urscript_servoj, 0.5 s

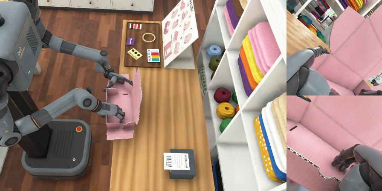R joints -12 12 -40 111 -23 -62 42, 443 -78 838, 6 1 -100, 100 3 6, 76, tips 17 1 124, 28 93 125, 6 94 124, -17 93 121. L joints -10 16 -12 92 112 -40 -15, 476 58 865, 7 -100 -7, -100 -7 -2, 96, tips 20 38 106, 32 -129 107, 6 -131 107, -21 -131 103. Torso joints 745. Base. Camera 552 -705 1991, 4 55 -83, 100 1 5
servoj([-0.2038, 0.2163, -0.6981, 1.9359, -0.3978, -1.0893, 0.7289]) # right
rq_move(53) # right
set_thumb([0.017, 0.001, 0.124]) # right
set_index([0.028, 0.093, 0.125]) # right
set_middle([0.006, 0.094, 0.124]) # right
set_ring([-0.017, 0.093, 0.121]) # right
servoj([-0.1665, 0.2823, -0.2112, 1.6097, 1.9530, -0.6945, -0.2697]) # left
rq_move(0) # left
set_thumb([0.020, 0.038, 0.106]) # left
set_index([0.032, -0.129, 0.107]) # left
set_middle([0.006, -0.131, 0.107]) # left
set_ring([-0.021, -0.131, 0.103]) # left
set_torso([0.745])
set_base([0.000, 0.000, 0.0000])

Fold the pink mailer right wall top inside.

servoj([-0.1875, 0.2591, -0.6466, 2.2251, -0.2184, -1.2860, 0.5320]) # right
rq_move(83) # right
set_thumb([0.017, 0.012, 0.125]) # right
set_index([0.028, 0.088, 0.126]) # right
set_middle([0.006, 0.090, 0.125]) # right
set_ring([-0.017, 0.089, 0.121]) # right
servoj([-0.1531, 0.2207, -0.1710, 1.5295, 2.0070, -0.7508, -0.3588]) # left
set_thumb([0.011, 0.035, 0.106]) # left
set_index([0.032, -0.130, 0.107]) # left
set_middle([0.006, -0.132, 0.107]) # left
set_ring([-0.021, -0.130, 0.104]) # left
set_torso([0.744])
set_base([0.000, 0.000, 0.0005])
